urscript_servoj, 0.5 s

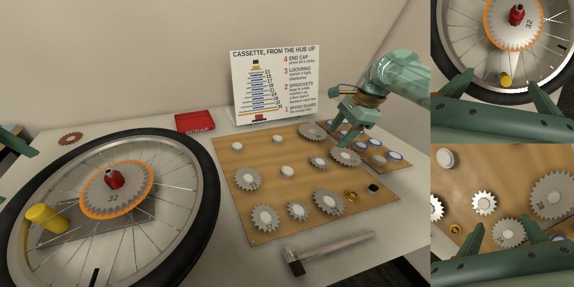R joints 88 77 -65 86 131 -119 -18, 496 -511 99, 2 9 -100, 92 -39 -2, 69. L joints 138 68 -110 108 151 -104 -18, 475 305 196, 1 -30 -95, -100 -2 0, 102. Torso joints 209. Base. Head -14 43. Camera 205 -20 441, 71 -18 -68, -25 -97 0
servoj([1.5364, 1.3403, -1.1358, 1.4976, 2.2897, -2.0855, -0.3132]) # right
rq_move(95) # right
servoj([2.4151, 1.1885, -1.9282, 1.8766, 2.6354, -1.8131, -0.3069]) # left
rq_move(17) # left
set_torso([0.209])
set_base([0.000, 0.000, 0.0000])
set_head([-0.2482, 0.7508])

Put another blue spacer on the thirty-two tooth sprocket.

servoj([1.5599, 1.2002, -1.0545, 0.8479, 2.0600, -2.0983, -0.7422]) # right
rq_move(109) # right
servoj([2.4148, 1.1879, -1.9285, 1.8756, 2.6357, -1.8135, -0.3074]) # left
set_base([0.000, 0.000, 0.0001])
